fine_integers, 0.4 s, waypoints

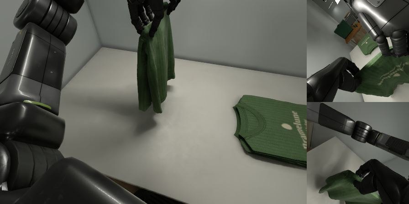R 409 234 378, 12 2 -99, -17 98 0, 3, tips 15 39 123, 22 57 125, 4 56 125, -13 52 122, -28 52 110. L 565 261 378, 15 3 -99, -18 98 0, 2, tips 16 -42 122, 21 -60 125, 4 -58 125, -13 -55 121, -28 -57 109. Base. Head 29 49. Camera 89 40 557, 53 31 -79, 48 -88 -3
40901,23352,37828,-2630,30132,123,251,1540,3914,12286,2158,5706,12526,365,5623,12539,-1329,5203,12197,-2797,5203,10968,56486,26123,37779,-2708,29760,204,229,1562,-4169,12214,2052,-5975,12468,390,-5821,12466,-1292,-5501,12140,-2798,-5659,10941,0,0,0,4976,8510

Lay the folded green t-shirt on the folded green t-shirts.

40760,21396,39986,-2767,30118,109,22,1808,5972,11412,2035,4381,11978,445,4854,12165,-1277,5094,12137,-2785,5236,10965,56299,24268,39893,-2703,29751,205,0,1766,-5958,11406,2011,-4828,12087,445,-5253,12223,-1283,-5436,12113,-2790,-5694,10943,2,4,0,4972,8509
